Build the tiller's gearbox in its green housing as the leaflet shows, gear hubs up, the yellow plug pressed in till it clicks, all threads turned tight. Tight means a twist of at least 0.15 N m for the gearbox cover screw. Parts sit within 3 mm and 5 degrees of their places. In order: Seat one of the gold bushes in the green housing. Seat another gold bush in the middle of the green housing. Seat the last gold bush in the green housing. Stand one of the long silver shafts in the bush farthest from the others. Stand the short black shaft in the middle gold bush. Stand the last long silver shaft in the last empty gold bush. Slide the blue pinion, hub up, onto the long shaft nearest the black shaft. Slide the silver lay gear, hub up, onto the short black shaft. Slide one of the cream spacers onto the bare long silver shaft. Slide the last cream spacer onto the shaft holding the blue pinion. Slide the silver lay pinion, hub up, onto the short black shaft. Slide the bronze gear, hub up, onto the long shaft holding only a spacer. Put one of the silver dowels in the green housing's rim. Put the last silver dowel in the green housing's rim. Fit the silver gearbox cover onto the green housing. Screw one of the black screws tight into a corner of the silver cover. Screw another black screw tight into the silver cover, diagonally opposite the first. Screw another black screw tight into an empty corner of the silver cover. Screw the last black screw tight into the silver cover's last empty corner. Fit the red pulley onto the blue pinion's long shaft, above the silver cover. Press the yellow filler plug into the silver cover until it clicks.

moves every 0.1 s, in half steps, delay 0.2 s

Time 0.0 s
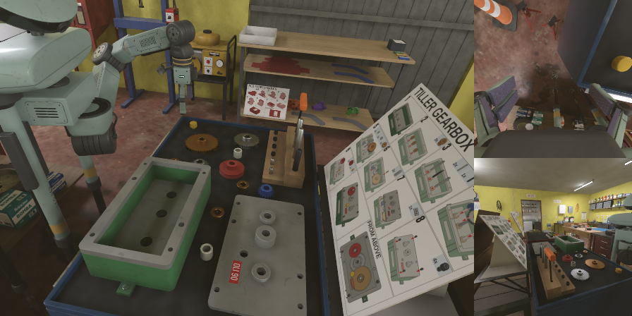C536 R459613489500600500507500400120e384587524

hold
R500494500
R500482500e500482500
R500464500e500464500
R500452500e500452500
R500446500e502452499
R500448500e502454499
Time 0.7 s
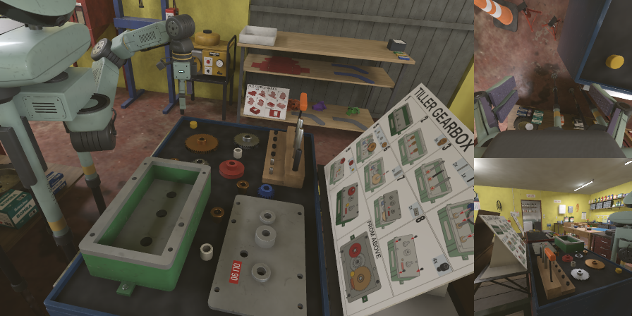C536 R459608489500600500507500400120e384583524

R500456500e500456500
R500470500e496460501
R500486500
hold
hold
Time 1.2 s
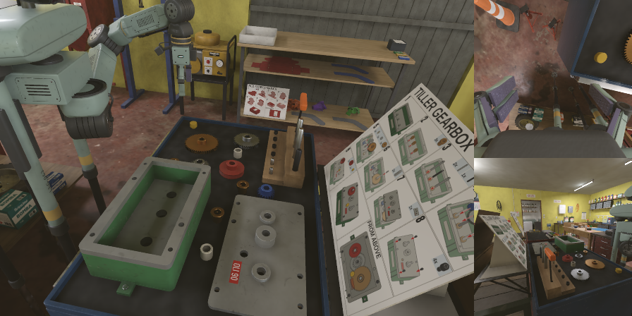C536 R459597489500600500507500400120e384572524

hold
hold
R504488484
R511480464500502500460
R519482431500506500460e556482500
R525492406500508500460e583490501
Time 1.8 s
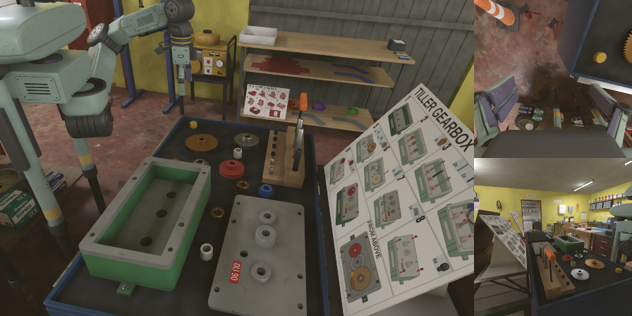C536 R460595487500600500507500400120e386569523

R529498393500508500460e605498499
R531498390500508500460e607490488
R530496388500508500460e605478476
R528496389498508501460e601476467
R530496386498508501460
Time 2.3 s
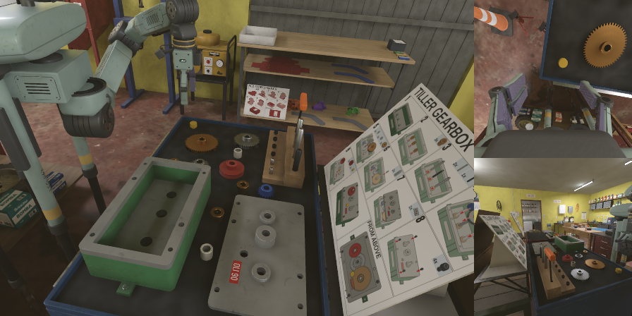C536 R466593464500600501501501400090e406567522

R531498390498508499500
R533496390498508499500e601482444
R531496390498510499500e605492437
R532498388498510501500e611502427
R531498390499508498500e597500422
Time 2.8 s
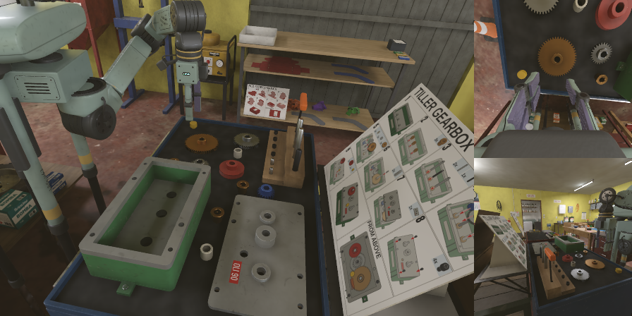C536 R474592436500600501493501400044e432559510

R529496393499508498500e596508416
R530496395498508499500e581504414
R527498406498506499500e564504421
R521498424498504499500e554514432
R515498446498504499500e540516450
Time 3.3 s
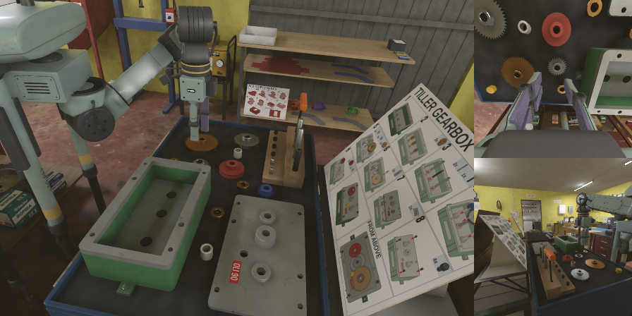C536 R481592407499600501485501401041e457559488

R512500466e523508469
R506500484
hold
hold
hold
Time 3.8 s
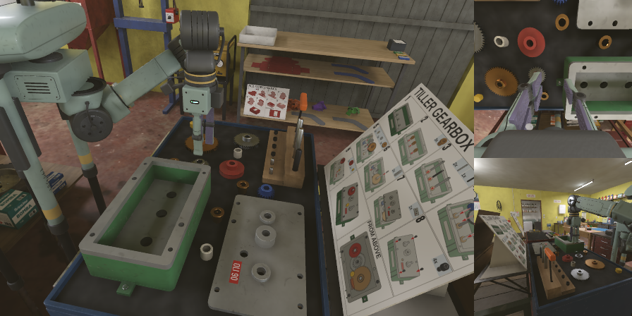C536 R485591394500600500483500402041e466561477

hold
B501496500
B503488500
B505479501
B506472501
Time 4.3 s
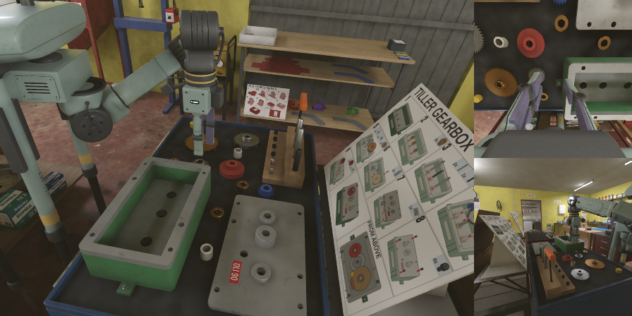C536 R485591392500600499483499401041e467561475

B508466501
B509463500
B509461501
B509462501
B508465501
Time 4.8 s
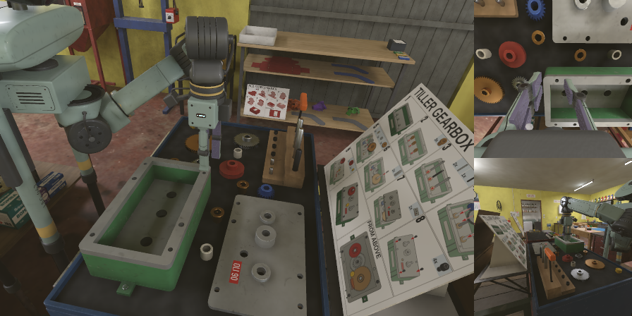C536 R490591377500600500483500401041e471561462

B507469500
B505475500
B504483500
B502492501
hold
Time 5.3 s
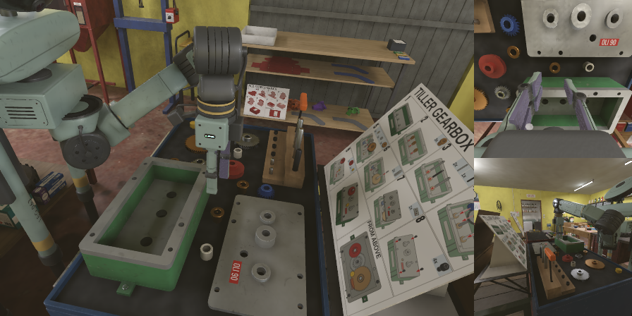C536 R496591360500600500483500401041e476561444

hold
hold
hold
hold
R502520499
R505542497
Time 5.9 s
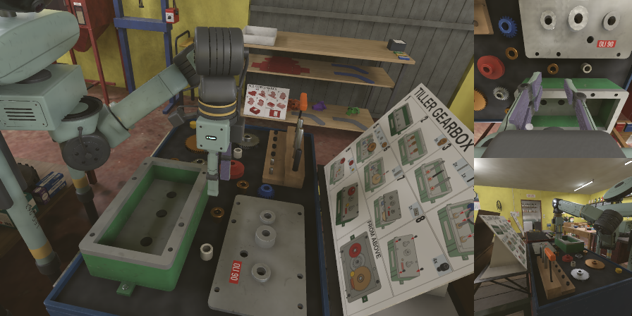C536 R496591361500600500483500401041e476561443

R505558497
R503560497500502500500
R502548499
R500530500
R500516500
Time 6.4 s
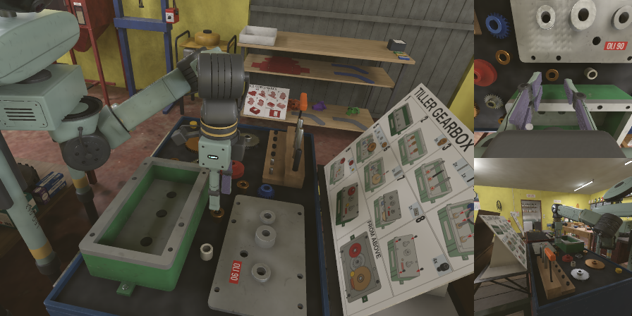C536 R497602360500600500483500401041e478566445

hold
hold
hold
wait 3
R501512502
R501524502
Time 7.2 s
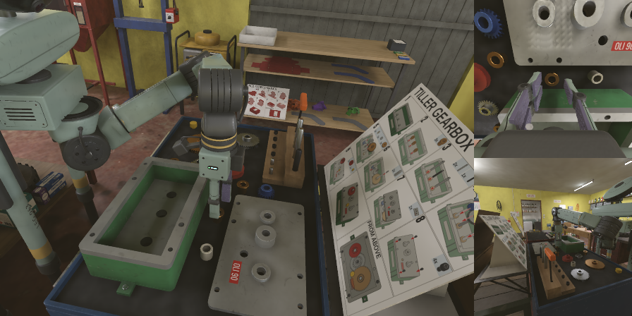C536 R497606360500600500482500402041e479568446

R501528502
R500522500
hold
R500504500
hold
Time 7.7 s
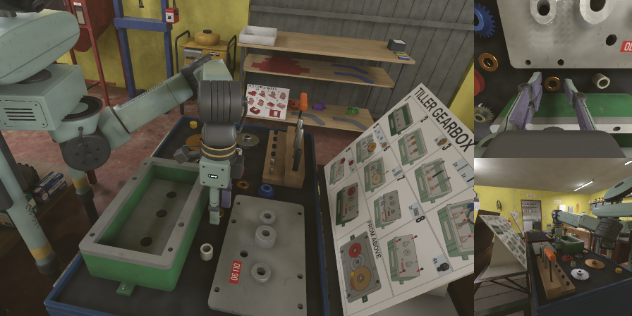C536 R497611360500600500483500402041e480570447

R500500500500500500460
hold
hold
hold
hold
hold
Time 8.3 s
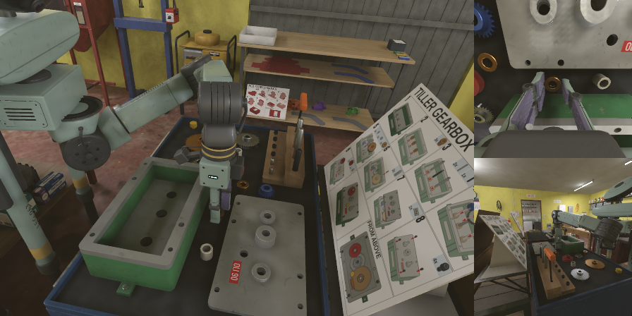C536 R497611360500600500483500402028e480570447

hold
hold
R500488500
R500466500
R498436501
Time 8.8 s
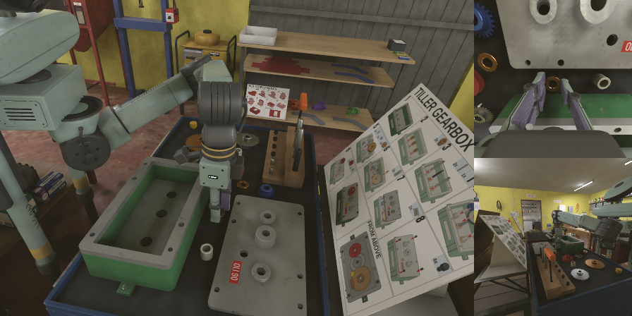C536 R497611360500600500483500402027e480570447

R498408499
R480404489e482446472
R451424470
R423454452502500499500e502470454
R408482441e517492448
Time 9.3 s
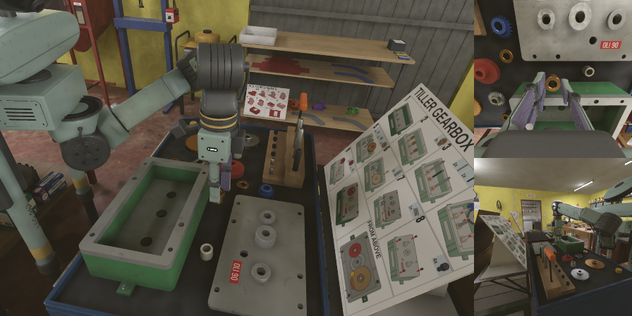C536 R494592359500600500483500402027e476560441

R411514443e520502451
R412540447e530520451
R426556453e530526457
R445560465
R460552475
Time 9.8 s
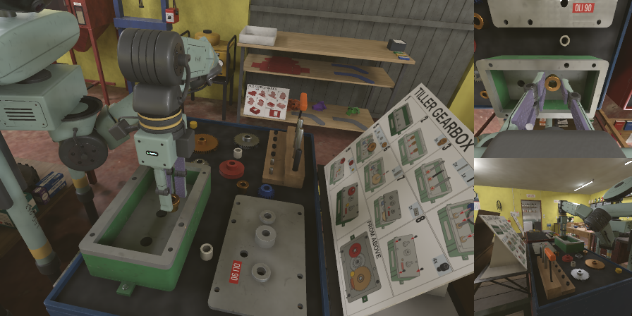C536 R473592346501600501483501402027e481559431

R475536484
R487522491
hold
hold
R500498500
